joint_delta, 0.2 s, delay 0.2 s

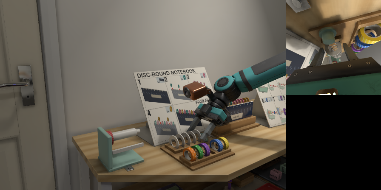R joints -29 7 114 54 45 -90, 609 453 42, 7 69 -72, -100 10 0, 62. Base. Camera 116 1070 371, 78 -58 -22, -59 -81 0

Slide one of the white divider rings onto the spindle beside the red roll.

R500500499498501503494 B500500500
